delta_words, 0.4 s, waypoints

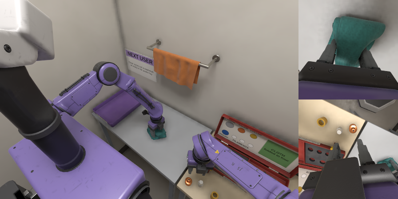R 157 686 280, 0 100 0, -99 0 15, 46. L -8 819 579, 0 100 0, 76 0 65, 56. Base. Camera 1638, -5 68 73, 100 7 0

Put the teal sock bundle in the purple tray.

R right 0 tipaway 0 L up 8 tipaway 0 close 19 B500500500
